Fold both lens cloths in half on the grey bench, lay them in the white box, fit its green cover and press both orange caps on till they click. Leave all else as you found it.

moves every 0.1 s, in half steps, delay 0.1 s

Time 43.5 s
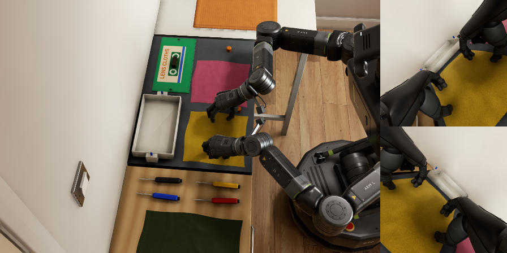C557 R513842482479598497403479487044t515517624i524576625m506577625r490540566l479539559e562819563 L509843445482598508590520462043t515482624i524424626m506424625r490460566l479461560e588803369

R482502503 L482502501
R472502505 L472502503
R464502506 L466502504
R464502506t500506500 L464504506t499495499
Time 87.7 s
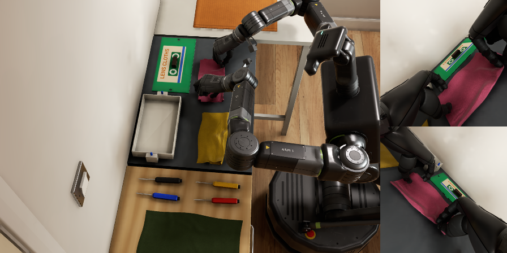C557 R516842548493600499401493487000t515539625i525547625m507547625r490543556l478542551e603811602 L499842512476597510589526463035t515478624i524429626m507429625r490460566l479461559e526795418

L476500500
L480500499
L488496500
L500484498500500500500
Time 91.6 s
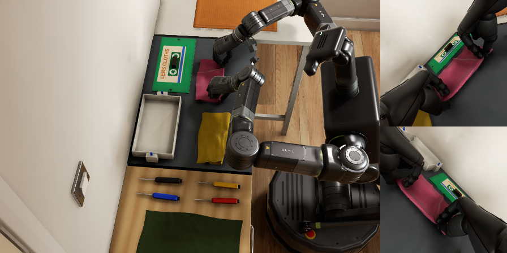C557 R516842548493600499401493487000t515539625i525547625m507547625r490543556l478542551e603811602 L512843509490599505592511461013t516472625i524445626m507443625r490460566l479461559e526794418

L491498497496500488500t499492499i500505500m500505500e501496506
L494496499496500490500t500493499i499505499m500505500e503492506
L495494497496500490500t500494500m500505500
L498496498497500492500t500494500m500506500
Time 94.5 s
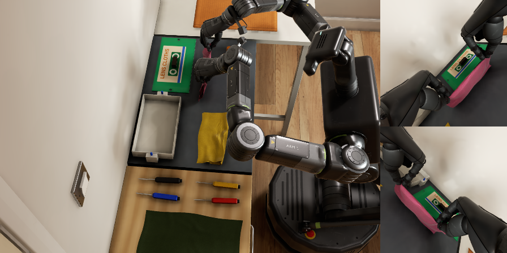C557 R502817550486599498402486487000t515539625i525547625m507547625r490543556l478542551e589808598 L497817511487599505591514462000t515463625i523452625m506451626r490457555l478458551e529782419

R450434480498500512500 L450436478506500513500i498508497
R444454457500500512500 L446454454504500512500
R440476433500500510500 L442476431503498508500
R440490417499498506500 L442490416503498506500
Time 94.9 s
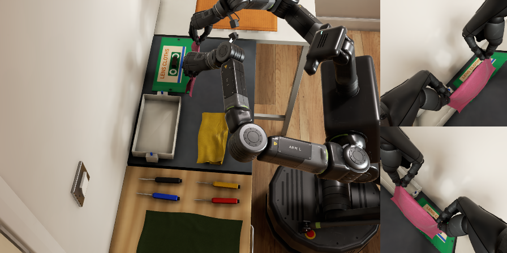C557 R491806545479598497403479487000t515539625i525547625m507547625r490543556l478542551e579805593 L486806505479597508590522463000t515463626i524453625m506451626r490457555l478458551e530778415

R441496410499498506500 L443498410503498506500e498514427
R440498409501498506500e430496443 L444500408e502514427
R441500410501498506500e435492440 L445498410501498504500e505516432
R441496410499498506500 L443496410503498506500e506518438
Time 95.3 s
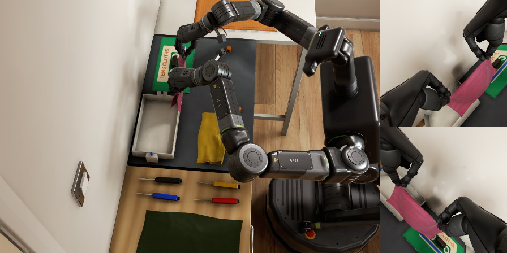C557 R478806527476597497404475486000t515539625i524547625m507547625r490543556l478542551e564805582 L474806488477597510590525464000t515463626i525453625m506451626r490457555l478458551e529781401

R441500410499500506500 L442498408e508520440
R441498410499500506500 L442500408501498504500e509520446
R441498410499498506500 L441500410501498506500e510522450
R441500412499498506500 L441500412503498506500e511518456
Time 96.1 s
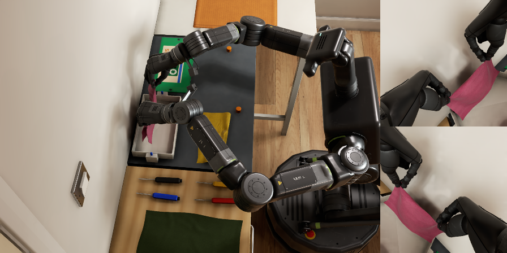C557 R451808496469595495406468485000t515539625i524547625m507547625r490543556l478542551e543801553 L447808456469594512589533467000t515463626i525453625m506451626r490457555l478458551e532788382

R466512506499500504500 L468510503e491510522
R489504506499500504500 L488504504e494508513
R500500502
hold
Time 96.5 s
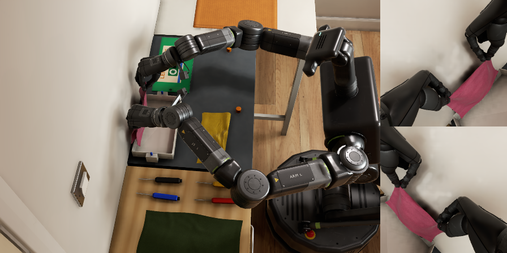C557 R445810496467594495407466484000t515539625i524547625m507547625r490543556l478542551e541802548 L441811456468594512588534467000t515463626i525453625m506451626r490457555l478458551e531790385

hold
hold
hold
R502498502
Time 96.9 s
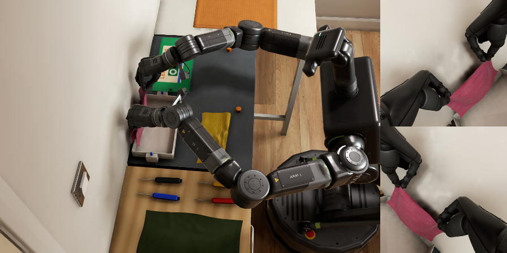C557 R445810496466594494407465484000t515539625i524547625m507547625r490543556l478542551e541802549 L441811456468594512588535467000t515463626i525453625m506451626r490457555l478458551e531790385

R503498504 L505498503
hold
hold
hold
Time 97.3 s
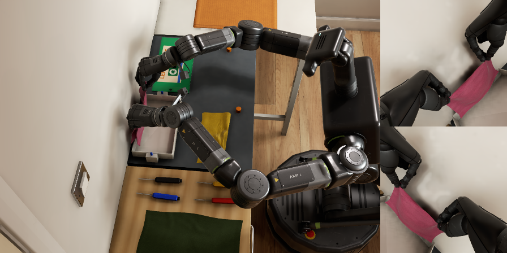C557 R445811496466594494407466485000t515539625i524547625m507547625r490543556l478542551e542802549 L441811457468594512588535467000t515463626i525453625m506451626r490457556l478458551e531790385

hold
hold
hold
hold
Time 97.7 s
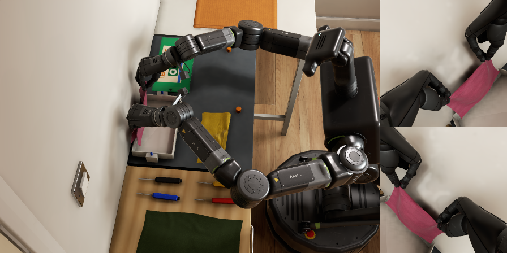C557 R445811496466594494407466485000t515539625i524547625m507547625r490543556l478542551e542802549 L441811457468594512588535467000t515463626i525453625m506451626r490457555l478458551e531790385

hold
hold
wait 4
R502504500 L502506500
R502514500 L500516500
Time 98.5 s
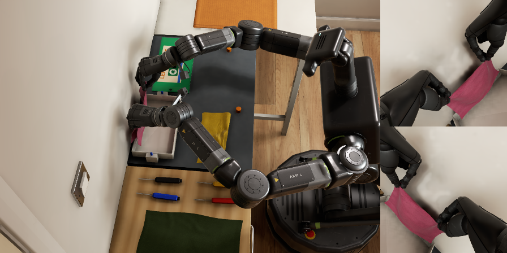C557 R445811496466594494407466485000t515539625i524547625m507547625r490543556l478542551e542802549 L441811457468594512588535467000t515463626i525453625m506451626r490457555l478458551e531790385

R502534502 L500532500
R502546502 L500544500
R508554501500500498500 L506554499500500498500
R516554499501500496500 L514554500499500496500
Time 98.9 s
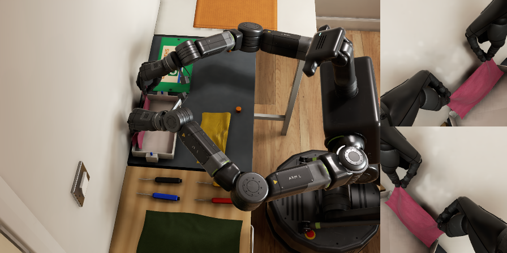C557 R445818496466594494407466484000t515539625i524547625m507547625r490543556l478542551e542806550 L441818457468594512588534467000t515463626i525453625m506451626r490457555l478458551e530794384

R530546497501500494500 L530546497497500494500
R542536495500500490500 L544536497496500490500
R550532496502500488500 L552532495496500488500e507504483
R552534495504500487500 L552534495496500487500e507502483
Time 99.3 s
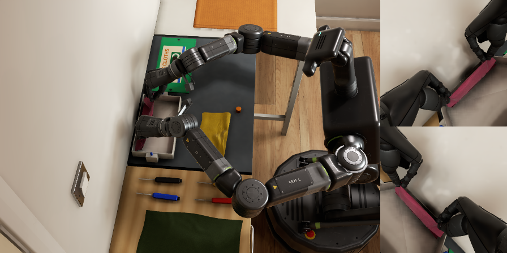C557 R451828496471596495406471484000t515539625i524547625m507547625r490543556l478542551e544812553 L447828456473596511590529467000t515463626i525453625m506451626r490457555l478458551e531798381

R548538494504500485500 L546538496494500487500
R542544495501500484500 L542544497493500485500
R534540496502500486500e505508505 L536540500496500487500
R530538497502500488500t501516494 L530536499496500488500
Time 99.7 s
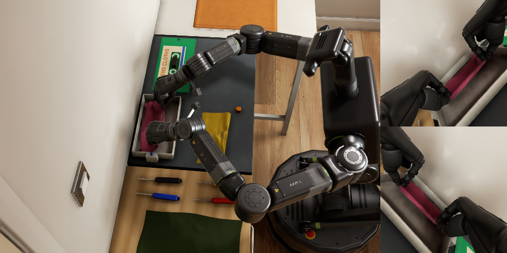C557 R459835495480598497403479484000t515539625i525547625m507547625r490543556l478542551e545815556 L455835455480598507592521466000t515463626i525453625m506451626r490457555l478458551e532799378

R522522498501500492500t501510496i498498499m499499498r500499502l500499501 L522524498497500492500t501487495i498501499m500503496r500501502l500501501
R514514500501500494500t500499498i500509501m500509499r500498506l501499503 L512514498497500494500t500499498i500491501m500493499r500502506l501501503
Rt500491499i500515501m500517500l501498507 L506502499t500507499i500488500m500485499r500501506l501502507
R504498499t500488500i500515500m500516500r500498508 Lt500509500i501484501m499485500r500502508l500501505
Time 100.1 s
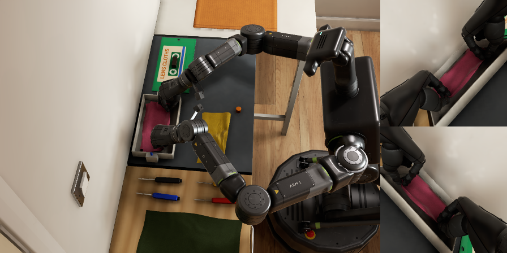C557 R464841494486599498402486484000t515540624i524550625m506549625r490542558l478541552e546816557 L460841455486599505593514466000t515463625i524451625m507449625r490458558l478459552e533800377

Ri499511500r500499505 Li500487500
Rt500496501i499505500m500503500r500499503l500500502 Lt500504500i499493500m500497500l500500502
Rr500500502l500500502 Lt500501500r500500502
Lr500500501
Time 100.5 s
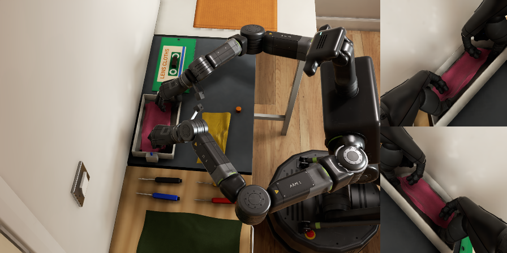C557 R464841494487599498402487484021t515529624i523565625m506564625r490540565l479539559e546816557 L460841455487599505593514466021t515471624i523435625m506435625r490460566l478460558e533800377

Ll500500501
Ri500499500
hold
R502494500 L504492501l501501501
R504486499 L504484501
R504472499 L506470501
R506456501 L506456499
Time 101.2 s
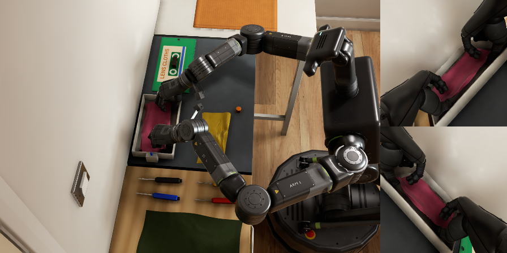C557 R464840494487599498402487484020t515529625i523564625m506564625r490540566l479539560e546816557 L460840455487599505593514465021t515471625i523435625m506436625r490460566l479461560e533800377

R510444500 L512444498
R520436497 L518436497
R541444491t500495500i500506500m500505500 L539446493500502498500t500505500i500494500m500494500e510472484
R571468486500500498500t500493500i500507500m500507500e507488519 L569468487499502496500t500507500i500493500m500493500e519478466
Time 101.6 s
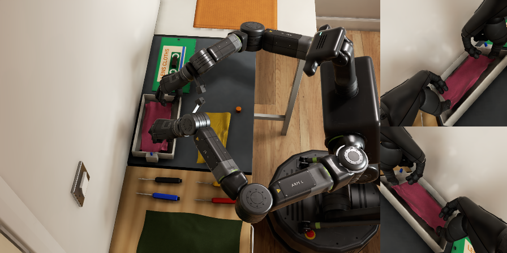C557 R465832494487599498402486484020t515529625i523564625m506564625r490540566l479539560e545811556 L462832455487599505593514466021t515471625i523435625m506436625r490460566l479461560e533796376

R594490480499502496500e512498524 L592490481497502496500e527490453
R608496478501502494500e511500520 L604496477497502496500t500503500e530496450
R611502475501502494500e509504515 L608500476499502494500e531498452
R613502475501502494500 L610502476499502492500e531498454
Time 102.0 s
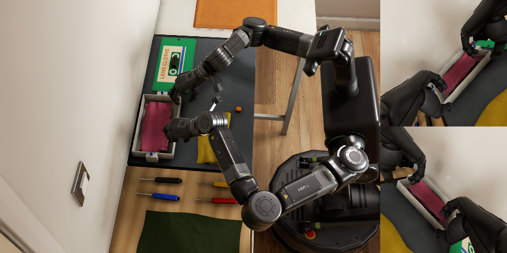C557 R483826490488599498402488485033t515523625i523571625m506571625r490540566l479539560e547810561 L478826451489599504593512464034t515478625i523429625m506429625r490460566l479461560e538792368

R610508476501502494500 L606506478497504494500e530498461
R606514478501502494500 L602514479497504494500
R594524480501502494500 L592522481499502494500
R584536482501502494500 L582536482499502494500
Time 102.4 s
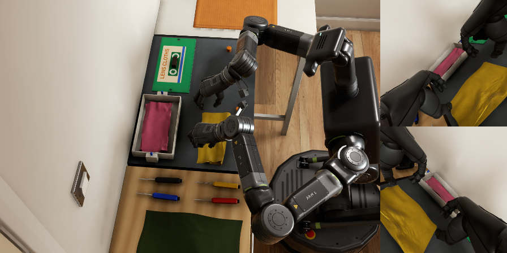C557 R502827486491600499401491486033t515523625i523571625m506571625r490540566l479539560e548811562 L497827447492600503592509462034t515478625i523428625m506429625r490460566l479461560e545792359

R564536485e499514496 L565536487
R545528491499500496500e500504500 L545528492497500496500
R526512496e500494502 L526512496
L512506500
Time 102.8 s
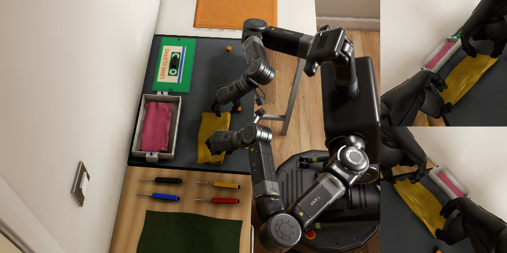C557 R518835483494600499401494487033t515523625i523571625m506571625r490540566l479539560e548813562 L513834443494600503592506461034t515478625i523428625m506429625r490460566l479461560e549795354

hold
hold
R502500502
hold
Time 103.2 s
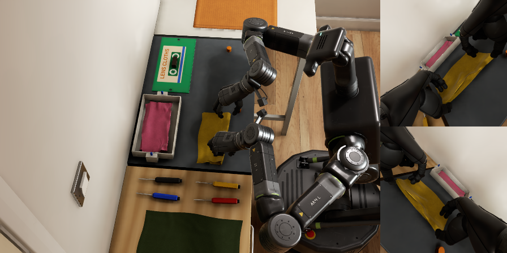C557 R520835483495600499401494487033t515523625i523571625m506571625r490540566l479539560e548813562 L514836443495600502592505462034t515478625i523428625m506429625r490460566l479461560e549795354

R502506500 L500504502
R502516498 L498514502
R499530494500500502500 L496530503500502502500
R499538494 L494538503
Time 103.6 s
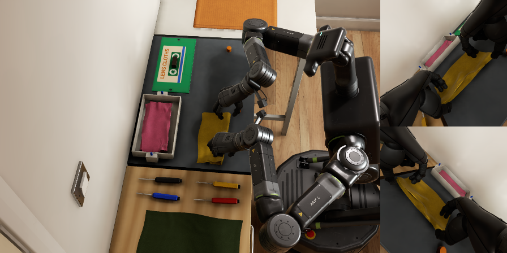C557 R520838482495600499401494487033t515523625i523571625m506571625r490540566l479539560e548814562 L514838443495600502592505462034t515478625i523428625m506429625r490460566l479461560e549796354

R501532496 L496534501
R502522500 L498522500e501508496
hold
R502504502
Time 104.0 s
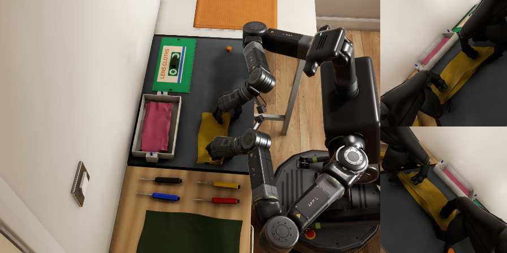C557 R519844481494600499401494487033t515523624i523571625m506571625r490540566l479539560e549818562 L513844443494600502592506461034t515478625i523428625m506429625r490460566l479461560e549800353

hold
Rt500499500
hold
Rt500505500i500495500m500496500 Lt500494500i500504500m500505500
R498502502500500502500t500504500 L500500500500500502500
R496500503501500504500i500495500m500496500 L498498500503500504500
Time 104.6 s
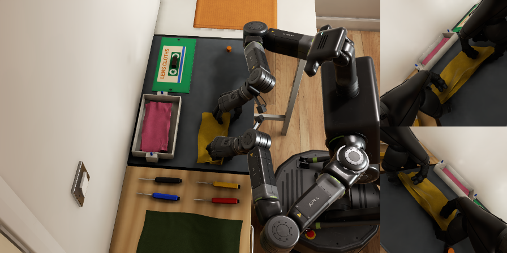C557 R519844481494600499401494487032t515523624i523570625m506571625r490540566l479539560e549818562 L513844443495600502592506461033t515477625i523429625m506429625r490460566l479461560e549799354

R494502503501502506500t500505500i500495500m500496500 L494500501503500506500t500493499i500504500m500505500
R494502503501502506500i500495500m500496500 L494500501t500493499i500504500m500505500
R495502505501500506500t500507500i500495500m500496501 L496500499501500506500i500504500m500505500
R493504505499500506500t500509499i500494500m500496500 L494500499t500495500i500504500m500505500
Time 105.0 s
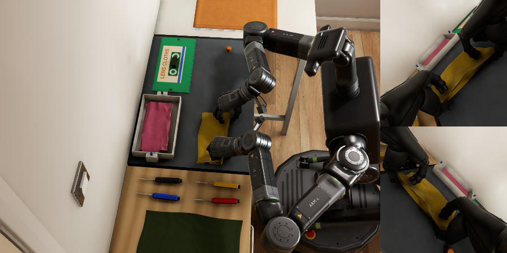C557 R519843482492600499401492488027t515522625i523563626m506565625r490540566l479539560e549818562 L512844443492600504592508461022t515472625i523434625m506436625r490460566l479461560e549800353

R495504505499500506500t499509499i500494500m500495500 L496500499501500506500t500496500i500504500m500505500
R495504505t499510499i500494500m500494500 L494500499500498502500i500504500m500505500
R493504505502500498500i500494500m500495500 L494500499500498498500t499494500i500504500m500505500
R491502506501500494500t499508499i500494500m500495500 L490498502497500492500t499494499i500504500m500505500
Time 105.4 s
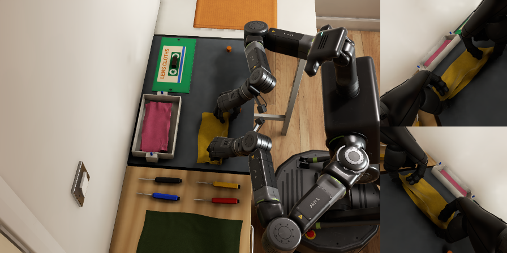C557 R518843482489599498401489487016t516527625i523556626m506560625r490540566l479539560e550818563 L511843443490599504591511461014t516470625i523439625m506442625r490460566l479461560e550800352

R491502506502500489500t499508499i500494499m500494499 L490498502496500490500t499493499i500504500m500505500
R491500506502500488500i500493499m500495500 L492496501494500489500t499494500i500505500m500505500
R492498503502500488500t499507500m500495500 L496494499494500489500i500505500m500505500
R494496503500500490500t499506500m500495500 L496494501496500490500t500495500i500505500m500506500
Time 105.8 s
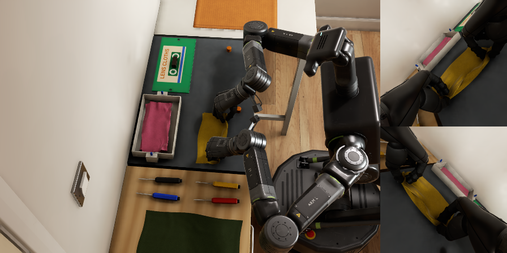C557 R516844483496600500401496487003t516534625i524550625m506553625r490540566l479539560e549818562 L509844443496600502592504461004t515464625i523444625m506447626r490460566l479461560e548799354

Rt499507500m500495500 Lt499492499i500505500
Rt500507498i499498499m500498499 L500498502500500498500t499491499i500505499m500505498
R502498502t501513496i498496498m499494497r500501498l500500498 Lt499494499i500505499
R500492502t501519493i498494497m499491495r500500497 L500492502t500489496i499504498m499507496r500500499l500500499
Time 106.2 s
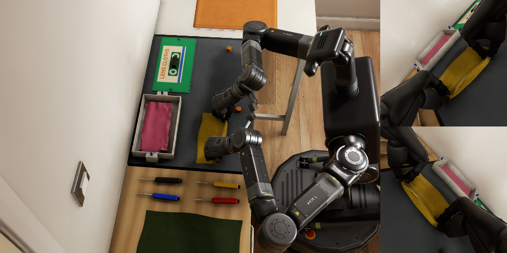C557 R515843483501600500401501487000t515534626i524547625m507551627r490540566l479539560e549817562 L509843443501600500592499461000t516462626i524448626m507449628r490460566l479461560e547799355

R498482500500500502500t502521493i498494497l501500497 L500482502500500502500t500484494i498507497m498510495r500500497l500500498
R492468501501500506500r500500497 L498468502501500506500t501480493i497508497m498512494l501500497
R488456502499500508500r500500497l501501497 L496456503503500508500t501480493r500500497
R486452502498500511500r500500497e496472501 L492454501504500510500r500500497l501499497e504480499
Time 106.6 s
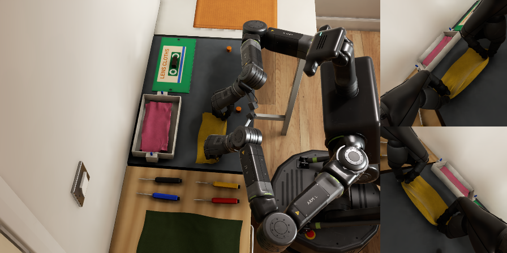C557 R514841483499600500401499487000t515535626i523545624m508550626r490540563l479539557e548815562 L508840443499600500592501461000t516462626i524449626m507449627r490460564l479461558e547797355

R488462502499500508500r500500497l500500498 L490462502503500508500r500500497
R492474501499500506500r500500497l500500498 L490474502501500506500r500500497l500500498
Rl500500498 Lr500500497l500500498
R500496502r500501497l500501498 Ll500500498
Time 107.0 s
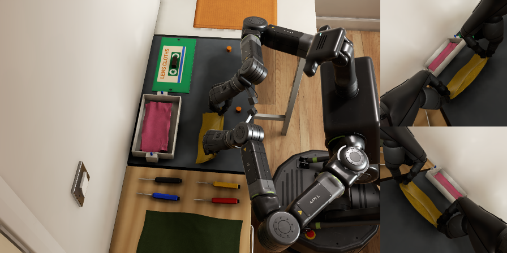C557 R512833483494600500401494487000t515535626i523545624m508550626r491540560l479540555e548811562 L506833443495600503592506461000t516462626i524449626m509450627r490460561l479460555e548794355

Rl500501498 Lr500499497l500499498
Ll500499498
R502496500r499501499l500501499 L502496502
R496490501500500502500 L496488503502500502500r499499499l500499499
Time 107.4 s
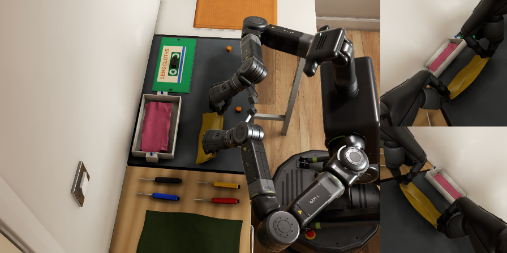C557 R511833483493600499401493487000t515535626i523545624m508550626r491541557l479541552e548811562 L506833443494600502592507461000t516462626i524449626m509450627r490459557l479460552e548794355

R488478502r499501499 L488476504
R476458504499500504500r500502499 L476458504503500504500l500499499
R466440506497502507500 L466442506501500508500r500499499
R459426509498502511500 L459428507504500510500
